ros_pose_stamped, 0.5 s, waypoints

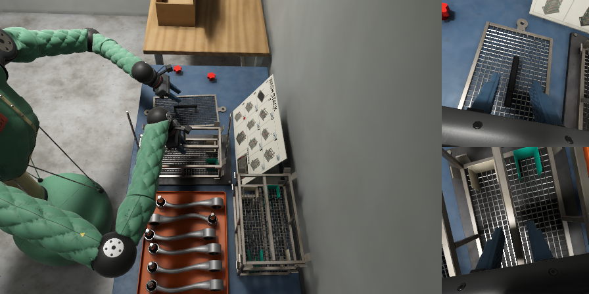R 740 6 107, 38 -2 -93, -5 -100 0, 34. L 722 279 119, 67 1 -75, 2 -100 1, 45. Base. Camera 784 -694 1221, 9 53 -85, 100 -8 5
right_pose: {position: {x: 0.7403, y: 0.0063, z: 0.1066}, orientation: {x: 0.981, y: -0.026, z: 0.191, w: 0.005}}
right_gripper: {position: 0.0339}
left_pose: {position: {x: 0.7221, y: 0.2786, z: 0.1194}, orientation: {x: -0.934, y: -0.012, z: -0.357, w: 0.002}}
left_gripper: {position: 0.0446}
base: {forward: 0.0000, left: 0.0000, turn_left: 0.000}

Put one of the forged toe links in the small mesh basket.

right_pose: {position: {x: 0.7436, y: -0.0413, z: 0.1583}, orientation: {x: 0.988, y: -0.012, z: 0.154, w: 0.004}}
left_pose: {position: {x: 0.7219, y: 0.2786, z: 0.1199}, orientation: {x: -0.934, y: -0.012, z: -0.357, w: 0.001}}
